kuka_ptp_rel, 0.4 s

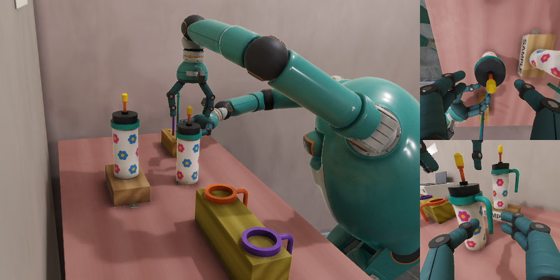R joints 73 60 -52 109 107 -11 57, 563 9 126, 39 91 -12, 92 -40 -2, 36, tips 0 -27 146, 12 26 147, -12 26 147. L joints 139 52 -92 78 -62 94 80, 542 101 226, 2 0 -100, 90 45 2, 84, tips 0 51 145, 12 -50 147, -12 -50 147. Torso joints 409. Base. Camera 360 1142 527, 11 -93 -34, -99 -13 5

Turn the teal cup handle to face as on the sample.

R: PTP_REL {A1 4.41, A2 -2.88, A3 -4.88, A4 -3.05, A5 -3.42, A6 2.45, A7 3.94}
R: GRIP(24.4)
R: SET_thumb({thumb_x 0.0, thumb_y 6.8, thumb_z -0.1})
R: SET_index({index_x 0.0, index_y -4.6, index_z -0.2})
R: SET_middle({middle_x 0.0, middle_y -4.9, middle_z -0.1})
L: PTP_REL {A1 -2.84, A2 0.48, A3 -0.65, A4 3.72, A5 -1.89, A6 -3.89, A7 1.77}
L: GRIP(73.7)
L: SET_thumb({thumb_x 0.0, thumb_y -6.2, thumb_z 0.0})
L: SET_index({index_x 0.0, index_y 5.6, index_z 0.1})
L: SET_middle({middle_x 0.0, middle_y 4.4, middle_z 0.0})
